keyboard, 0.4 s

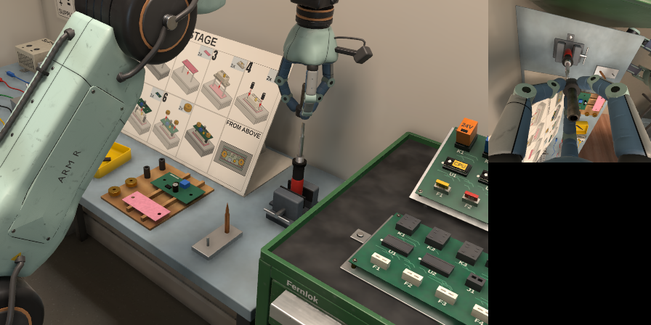R 119 399 818, -1 100 0, -86 -1 -51, 18, tips 0 -14 146, 17 10 146, -15 9 146. Base. Camera 641, 2 54 84, 100 -3 0

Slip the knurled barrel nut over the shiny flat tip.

> d1 f7 w3 q1 x15
